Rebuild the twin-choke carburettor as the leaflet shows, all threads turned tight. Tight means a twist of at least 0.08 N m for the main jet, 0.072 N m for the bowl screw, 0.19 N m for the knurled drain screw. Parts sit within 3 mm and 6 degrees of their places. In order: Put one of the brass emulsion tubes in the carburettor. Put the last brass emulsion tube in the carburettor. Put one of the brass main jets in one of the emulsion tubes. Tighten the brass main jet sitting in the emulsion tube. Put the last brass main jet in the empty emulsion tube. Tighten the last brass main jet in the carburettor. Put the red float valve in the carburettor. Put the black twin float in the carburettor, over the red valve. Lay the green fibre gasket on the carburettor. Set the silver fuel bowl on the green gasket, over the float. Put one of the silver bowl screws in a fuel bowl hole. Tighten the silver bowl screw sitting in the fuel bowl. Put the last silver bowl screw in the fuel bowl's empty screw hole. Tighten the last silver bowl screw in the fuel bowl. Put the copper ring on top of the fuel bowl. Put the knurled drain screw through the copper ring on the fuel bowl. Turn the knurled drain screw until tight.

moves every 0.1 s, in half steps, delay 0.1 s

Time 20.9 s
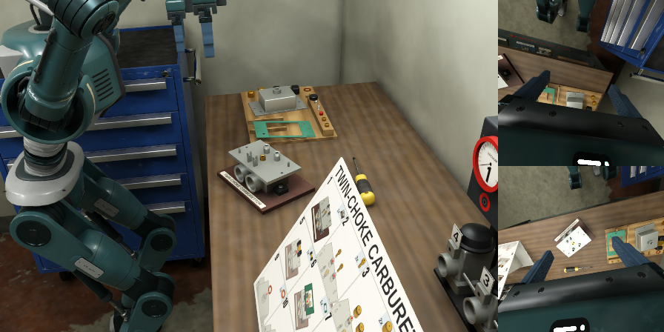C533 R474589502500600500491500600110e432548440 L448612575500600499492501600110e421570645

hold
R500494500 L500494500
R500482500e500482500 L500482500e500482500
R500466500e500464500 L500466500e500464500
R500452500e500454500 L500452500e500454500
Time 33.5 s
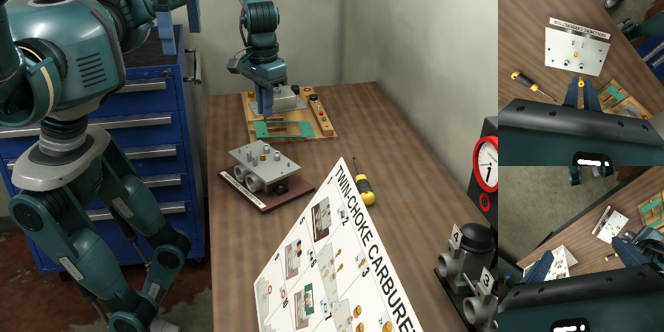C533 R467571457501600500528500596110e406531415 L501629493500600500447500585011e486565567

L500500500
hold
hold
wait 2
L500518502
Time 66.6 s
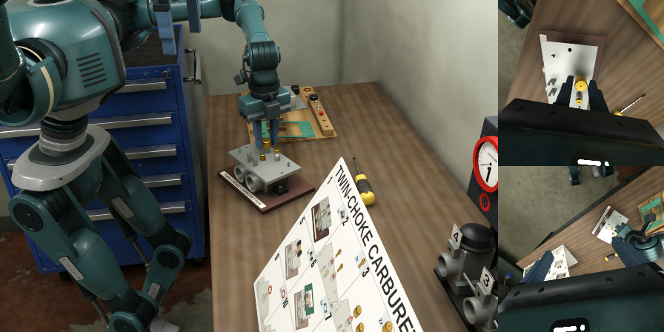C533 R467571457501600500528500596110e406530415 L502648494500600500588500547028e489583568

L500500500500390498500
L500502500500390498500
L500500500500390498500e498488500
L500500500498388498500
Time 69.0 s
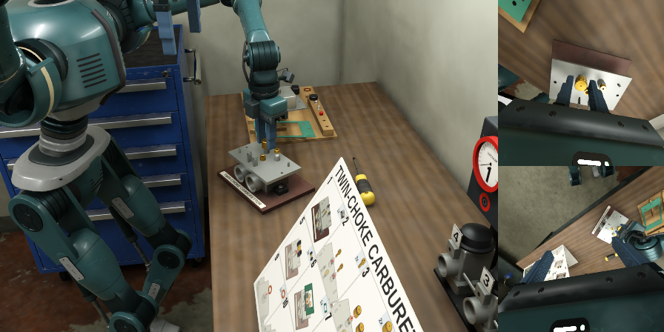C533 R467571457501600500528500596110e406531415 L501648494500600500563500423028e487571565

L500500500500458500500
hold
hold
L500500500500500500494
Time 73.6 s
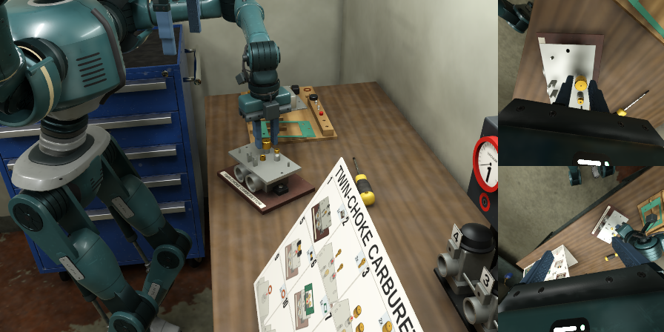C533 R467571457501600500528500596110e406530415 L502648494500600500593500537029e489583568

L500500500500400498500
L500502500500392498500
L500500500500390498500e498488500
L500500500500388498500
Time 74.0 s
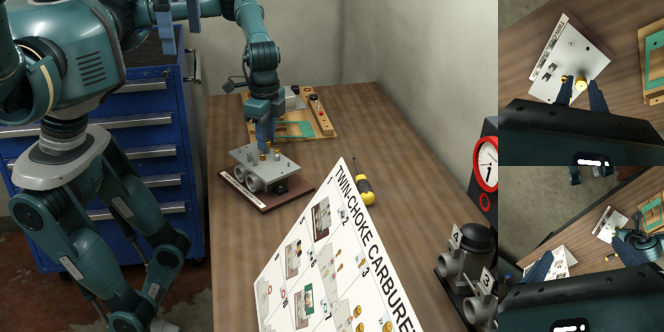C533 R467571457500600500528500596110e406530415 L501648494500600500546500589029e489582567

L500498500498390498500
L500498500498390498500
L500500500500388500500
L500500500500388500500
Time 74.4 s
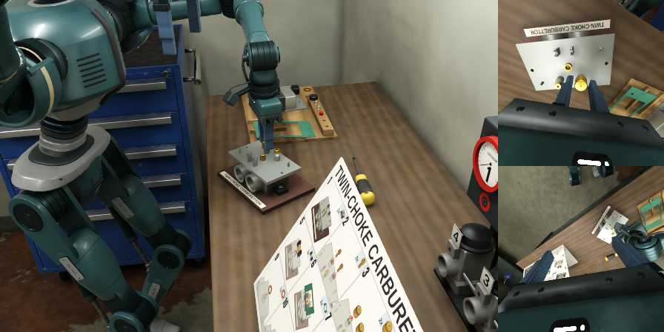C533 R467571457501600500528500596110e406531415 L501648494500600500466500594029e489580567

L500500500500390498500
L500500500498390498500e498486502
L500500500498390498500
L500500500500390498500
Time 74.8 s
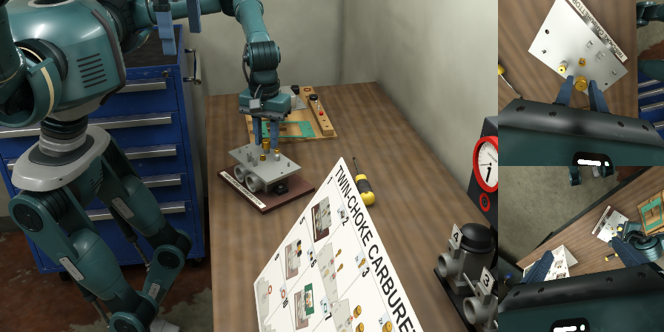C533 R467571457500600500528500596110e406531415 L502648494500600500408500539029e489579567

L500500500500390500500
L500500500500388500500
L500500500500388498500
L500500500500388498500
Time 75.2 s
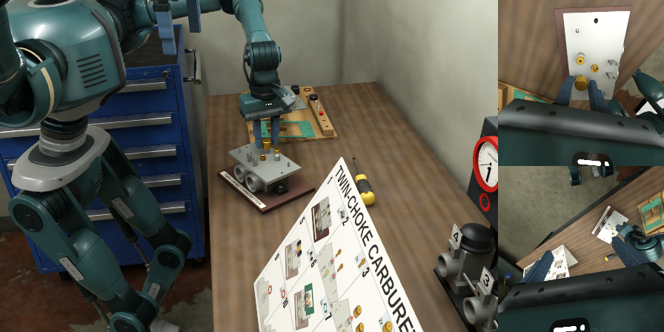C533 R467571457501600500528500596110e406531415 L502648494499600500409499460029e488577566

L500500500500390498500
L500500500500390498500e498486496
L500500500500390498500
L500498500498390498500
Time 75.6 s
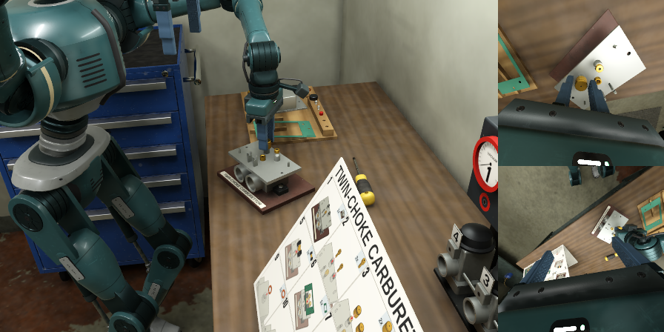C533 R467571457501600500528500596110e406531415 L502648494500600500467500406029e488575566

L500500500500390498500
L500500500500388500500
L500500498498388500500e496482494
L500500500500390498500
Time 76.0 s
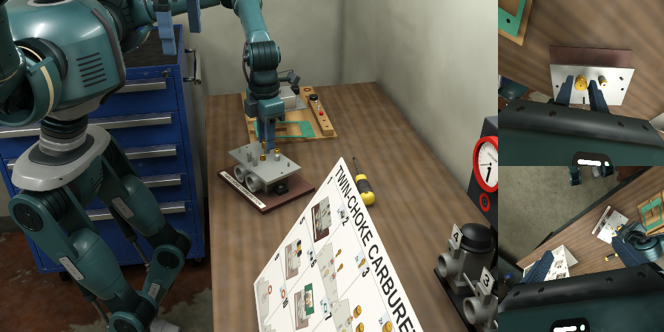C533 R467571457500600500528500596110e406530415 L501648494499600500546500411029e488573565

L500498500500414498500
L500500500500458500500
L500500500
hold
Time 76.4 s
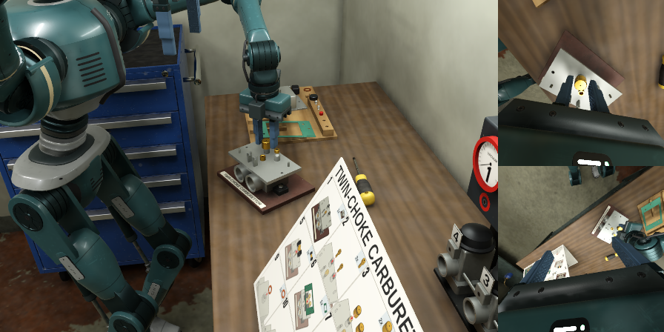C533 R467571457500600500528500596110e406530415 L501648494500600500583500444029e487570564

L500500500500500500494
hold
L500500500500500500494
L500500500
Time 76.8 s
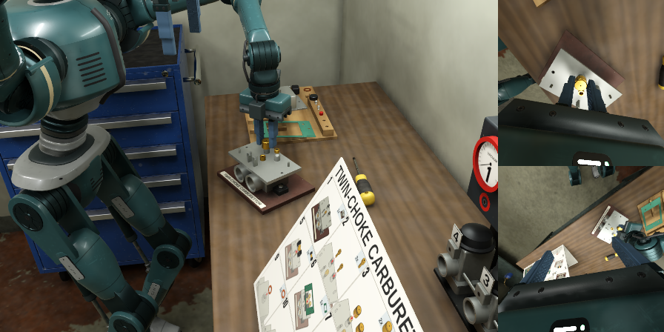C533 R467571457501600500528500596110e406530415 L501648494499600500583500444022e487570564

L500500500500500500494
hold
L500500500500526500494
L500500500500568500500
L500500500500600500500
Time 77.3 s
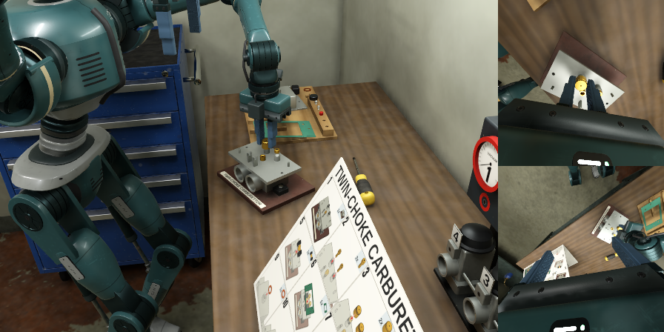C533 R467571457501600500528500596110e406530415 L501648494500600500575500433021e487570564

L500500500500610502500
L500500500500610502500
L500500500500610502500
L500500500502612500500
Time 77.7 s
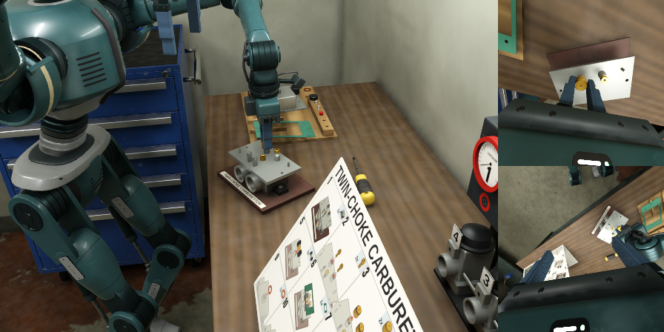C533 R467571457501600500528500596110e406530415 L501648494500600500504500400021e488573566

L500500500502610500500
L500500500500612502500
L500500500500612502500e502508500
L500500500500610502500
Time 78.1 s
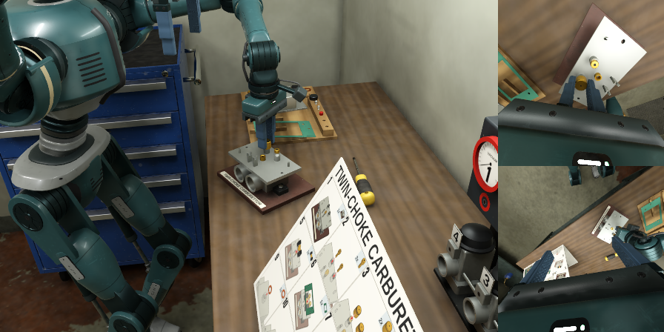C533 R467571457501600500528500596110e406530415 L501648494500600500430500429021e488576566

L500500500500610502500
L500500500502612502500
L500500500500612502500
L500500500500612502500
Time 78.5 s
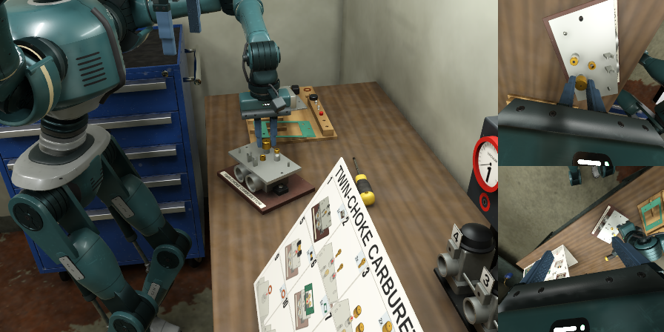C533 R467571457501600500528500596110e406530415 L501648494500600500400500503021e489578567

L500500500500612502500e500502500
L500500500500612502500
L500500500500612502500
L500500500502610502500
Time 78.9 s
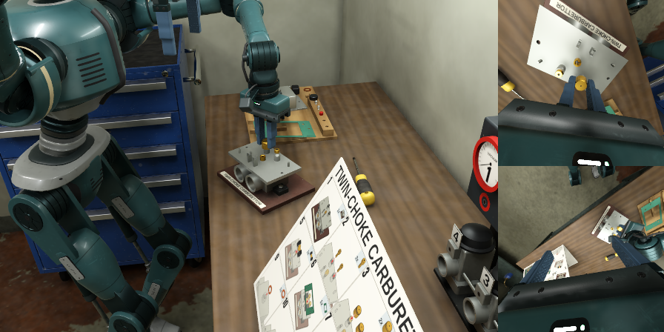C533 R467571457501600500528500596110e406530415 L501648494500600500434500575021e489579567

L500500500502610502500
L500500500502612502500
L500500500500610502500
L500500500500612502500
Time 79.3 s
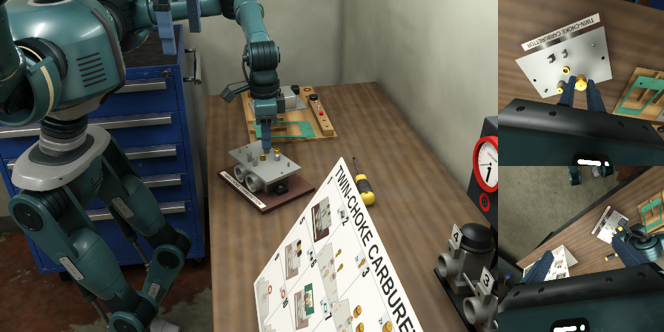C533 R467571457501600500528500596110e406530415 L501648494500600500509500600021e489581567

L500500500502612502500e500502496
L500500500502614500504
L500500500502612500500
L500502500500588502500
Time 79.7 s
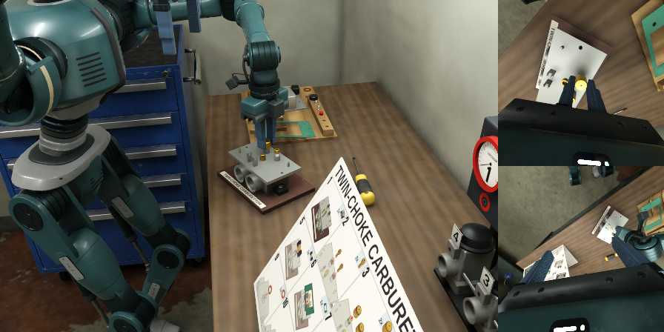C533 R467571457501600500528500596110e406530415 L501648494500600500579500562022e489582567

L500502500500546500500
hold
hold
L500500500500500500504
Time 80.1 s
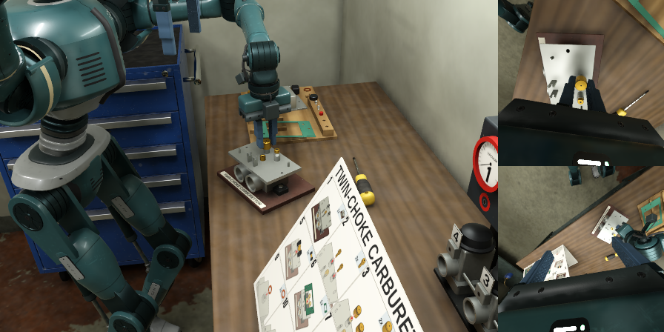C533 R467571457500600500528500596110e406530415 L501648494500600500593500536021e489583568

hold
hold
L500500500500500500510
L500500500500500500508
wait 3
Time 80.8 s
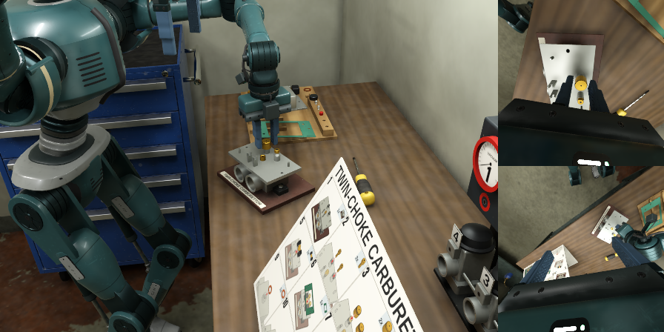C533 R467571457501600500528500596110e406530415 L501648494500600500593500536029e489583568

hold
L500474500
L500450506500498500500
L498444536500488500500
L494458568500476500500
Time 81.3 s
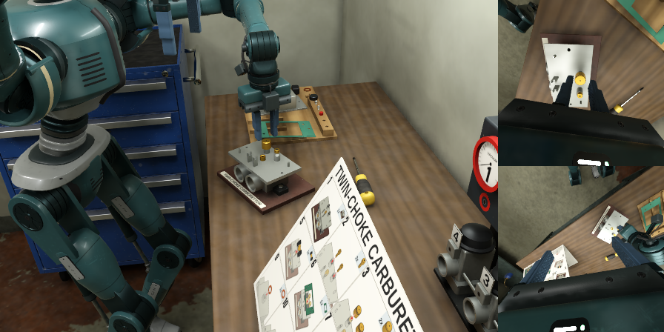C533 R467571457501600500528500596110e406530415 L501642495500600500593500537029e489580569

L494480590500468500500e490480588
L494502600500466502500e484488597
L493512602500466502500e480502595
L493512604502466500507e474508595
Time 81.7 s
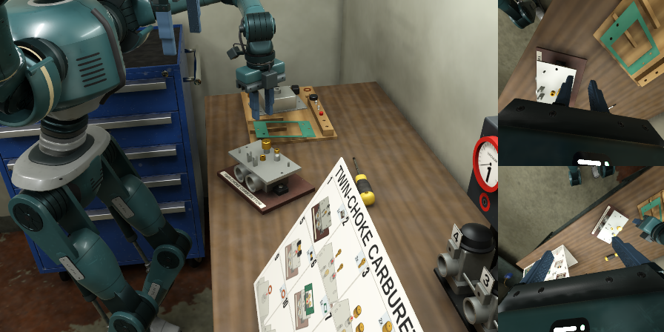C533 R467571457500600500528500596110e406530415 L500638514500600499582501557029e487576586

L493512604502466500500e466506596
L493514602500468500500
L493514602500468500500
L493514604502468502500
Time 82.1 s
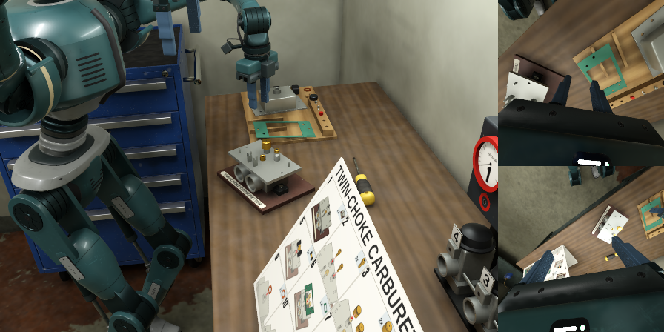C533 R467571457500600500528500596110e406530415 L499641536500600499565500576036e480578607

L493514604502466502500
L491514602500468500500
L491514604500468500500
L493512604502468500500
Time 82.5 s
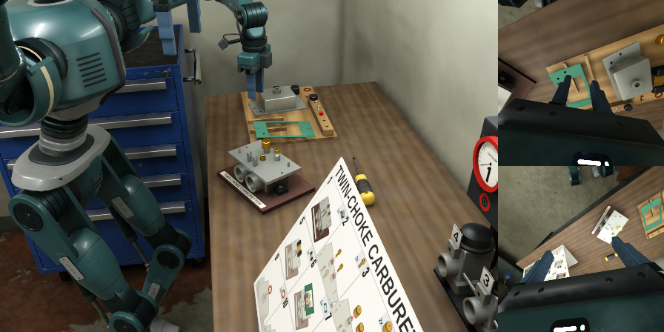C533 R467571457500600500528500596110e406530415 L498644558500600499545501589036e467582625

L493512602502466500500
L493514602500466500500
L494514600500468500500
L493514602502468500500
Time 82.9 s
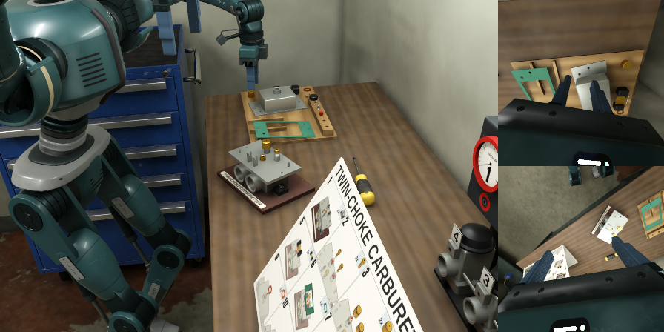C533 R467571457500600500528500596110e406530415 L497647580500600499522501598036e451586638

L493514602502468502500
L492518598500470502500
L493532582500474500500
L496544558502482498500
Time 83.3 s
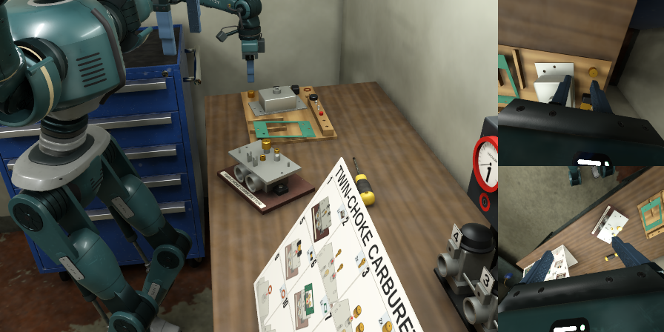C533 R467571457501600500528500596110e406530415 L496650602499600499499501600036e436588644

L500546530502490500500
L499538510
L500522500
hold
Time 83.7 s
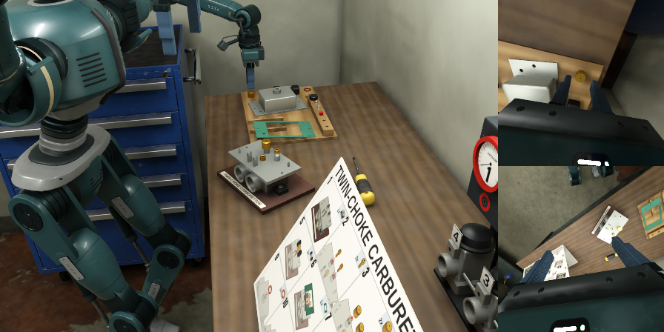C533 R467571457500600500528500596110e406530415 L495659607499600500492500600036e432589645

hold
hold
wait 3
L500514500
L502530500
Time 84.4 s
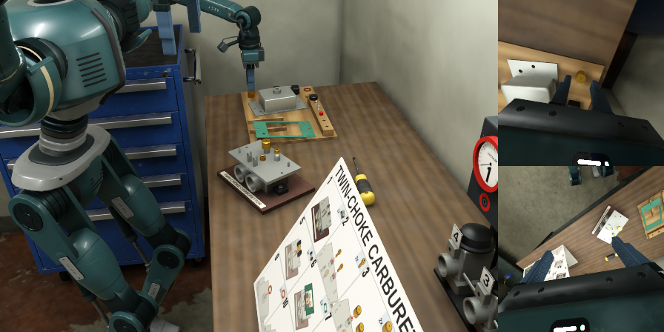C533 R467571457501600500528500596110e406530415 L495660607500600500492500600036e432589645

L502536500
L500530500
hold
L500504500
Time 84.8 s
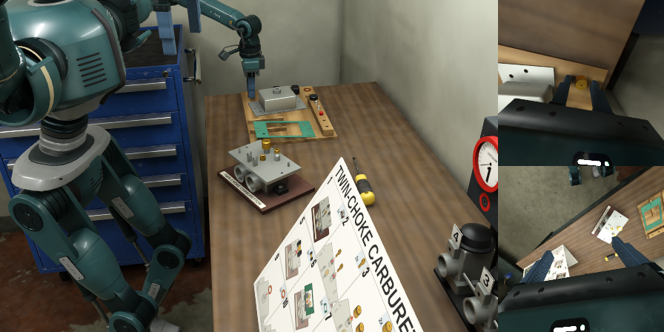C533 R467571457501600500528500596110e406530415 L496666607499600500492500600036e434589645

hold
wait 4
L500500500500500500494
hold
L500500500500500500494
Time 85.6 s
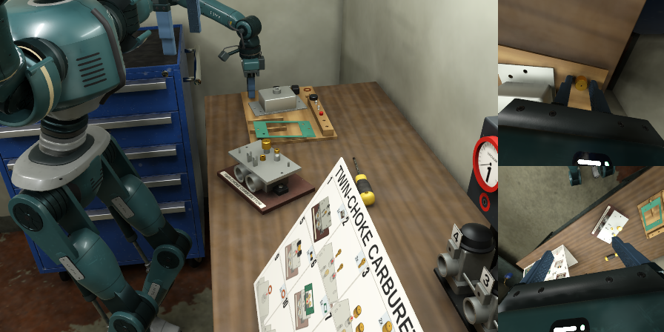C533 R467571457501600500528500596110e406530415 L496667607499600500492500600030e434589645

hold
L500500500500500500494
hold
L500500500500500500494
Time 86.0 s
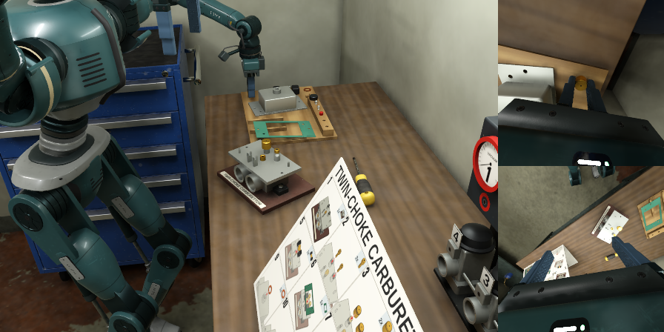C533 R467571457501600500528500596110e406530415 L496667607499600500492500600022e434589645

hold
L500500500500500500494
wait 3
L500472500
L502442494500498500500
L504426468500488500500
L506428438500476500500
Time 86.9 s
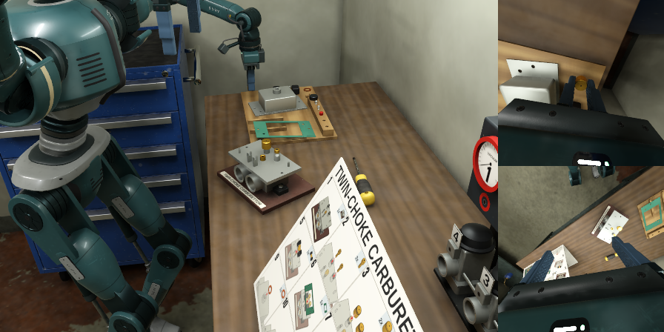C533 R467571457501600500528500596110e406530415 L496659606500600500491500600022e433589645

L511442417500468500500
L512458405500464500500
Re498500500 L513470397500464500500e574482467
L511476394500464498500e579478459
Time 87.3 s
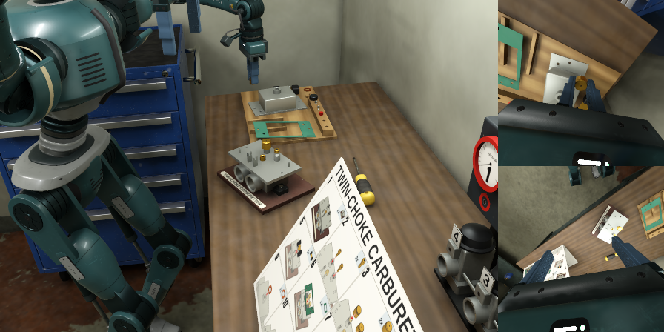C533 R467571457500600500528500596110e406530415 L498647588500600500468500595022e442588642

L513480393500462498500e581472449
L511486390500464500500e582480443
L513486391500466500500e583480431
L511490388500466500500e577480427
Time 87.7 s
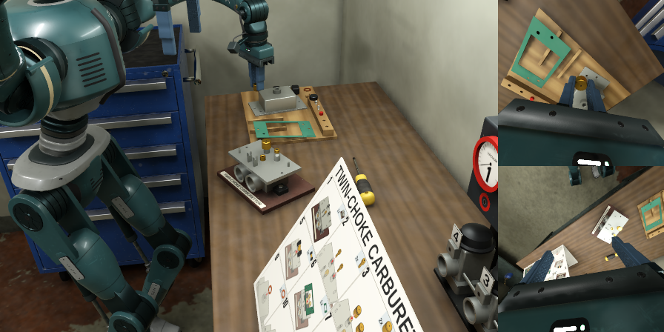C533 R467571457501600500528500596110e406530415 L500643565500600500445499583022e459582632

L511488388500466498500
L511488392498468498500
L511488392498468498500
L513488393500466498500
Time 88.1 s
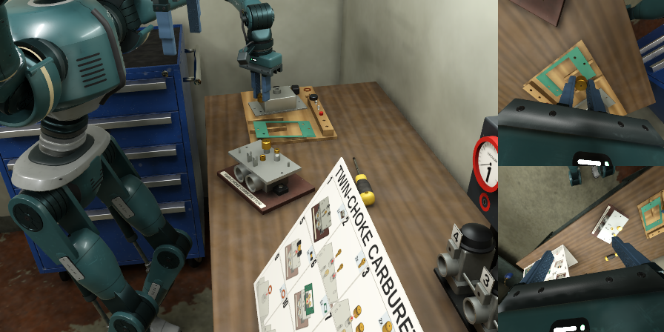C533 R467571457501600500528500596110e406530415 L502641541500600500426500567022e475579614

L513486391500466500500
L511488392498468500500e534482404
L511488392498468498500e529486398
L511488392500468498500e521490399
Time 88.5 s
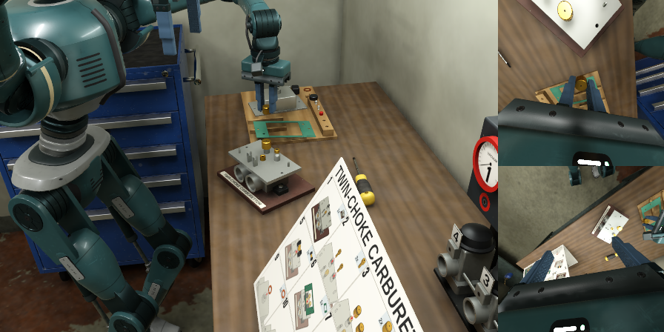C533 R467571457501600500528500596110e406530415 L504639518499600500412499547022e485576593

L511488388500466498500
L513490395498468498500
L510496400498470498500
L509506416498474498500
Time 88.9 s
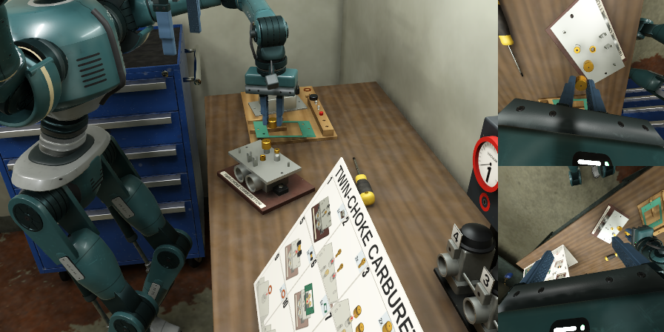C533 R467571457501600500528500596110e406530415 L506636495499600500403499524022e488575570

L506518444500484498500
L504526474500492500500
L502520494
hold
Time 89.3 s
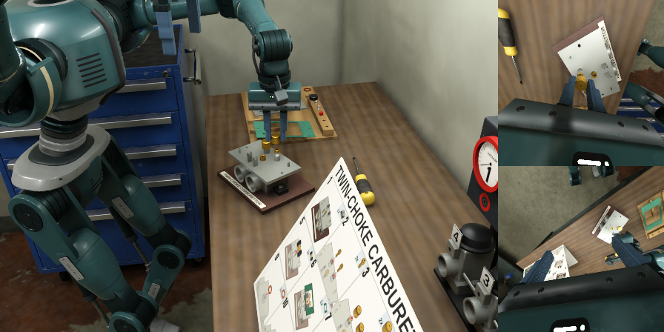C533 R467571457501600500528500596110e406530415 L507640485499600500401499514022e487577557

hold
hold
L500500500
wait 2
L500514500
L500524500
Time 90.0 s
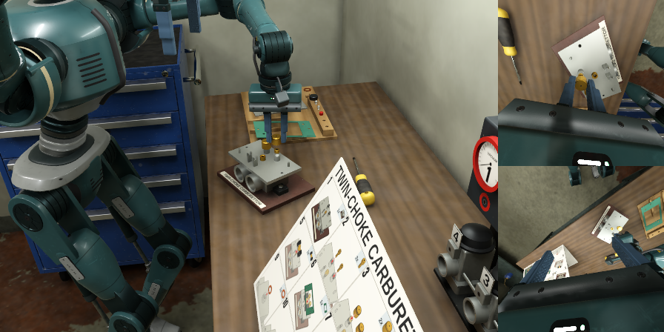C533 R467571457501600500528500596110e406530415 L507641485500600500401500514022e488578557

L500526500
L500522500
L500520500
L500518500
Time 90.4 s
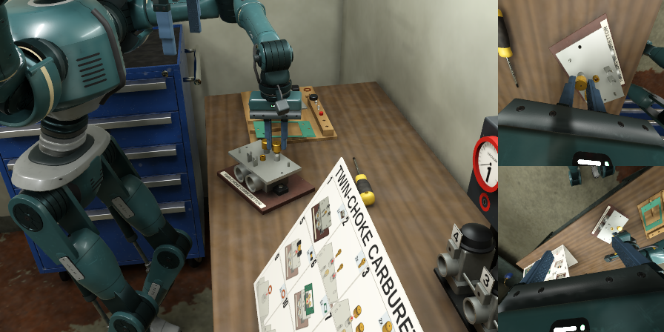C533 R467571457501600500528500596110e406530415 L507646485500600500401500514022e488581557

L500512500
hold
hold
L500504500500542500500
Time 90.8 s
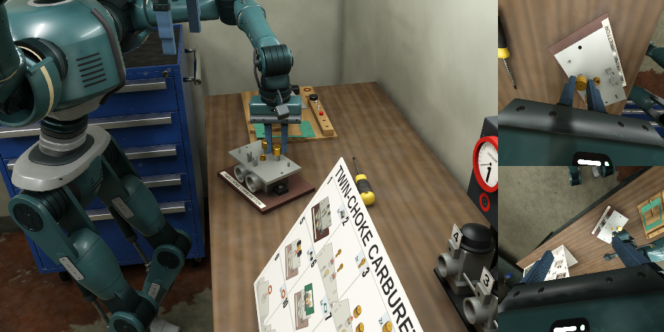C533 R467571457501600500528500596110e406530415 L507648485500600500401500514022e488581557

L500504500500582500500
L500504500500600502500
L500504500500600502500
L500504500500600502500
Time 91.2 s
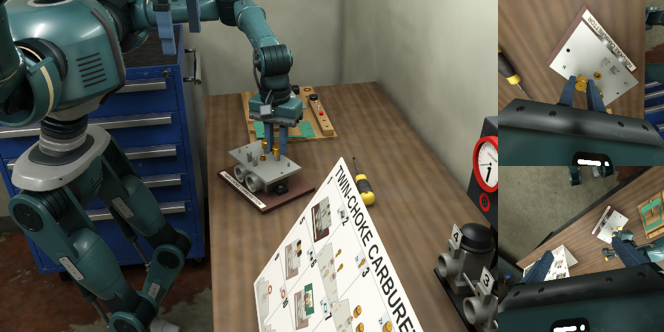C533 R467571457501600500528500596110e406530415 L507648485500600500418500557022e488582557

L500504500500600502500
L500504500502600502500
L500504500502600502500
L500502500500602502500e500498502
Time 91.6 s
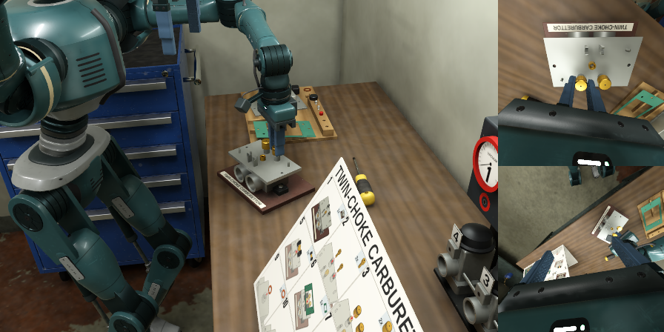C533 R467571457501600500528500596110e406530415 L507648485500600500477500597022e488584557

L500502500500602502500
L500502500500598500500
L500502500500598500500
L500502500502600502500
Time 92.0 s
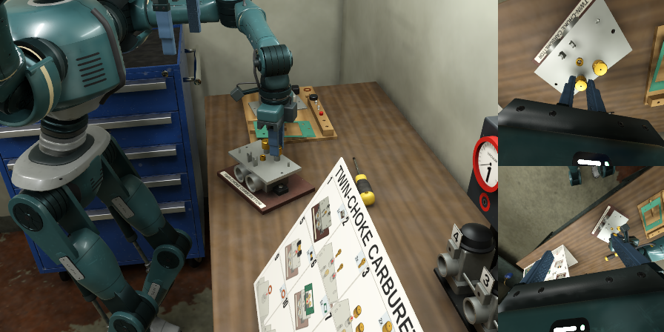C533 R467571457501600500528500596110e406530415 L507648485500600499548500588022e488584558

L500502500502592502500
L500502500500560500500
L500502500500524500500
hold
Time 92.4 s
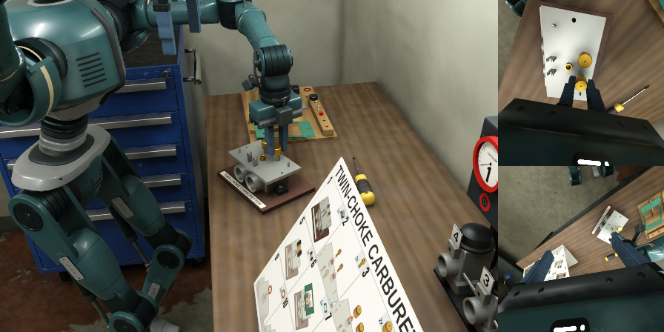C533 R467571457501600500528500596110e406530415 L507648485500600500590500544022e488584558

hold
L500502500500498500510
L500502500500498500507
hold
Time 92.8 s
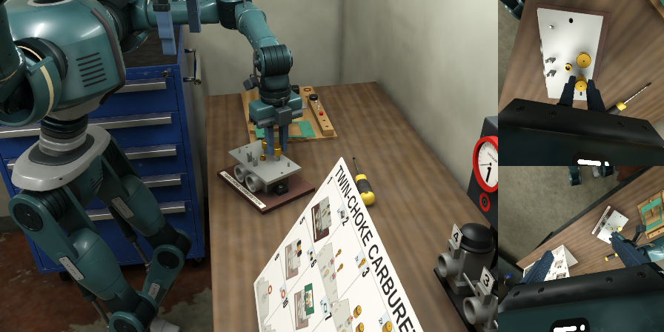C533 R467571457501600500528500596110e406530415 L507648485500600500591500542022e488585558

hold
L500500500500492500500
L500500500500454500500
L500500500500414500500
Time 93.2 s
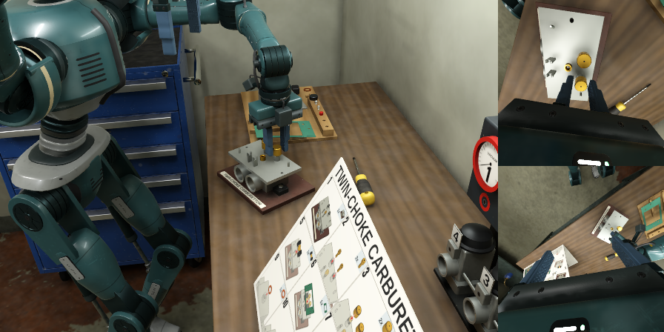C533 R467571457501600500528500596110e406530415 L507648485500600500590500545029e488585558

L500500500500392498500
L500500500500388498500
L500500498500388498500
L500500500498388498500e500490500
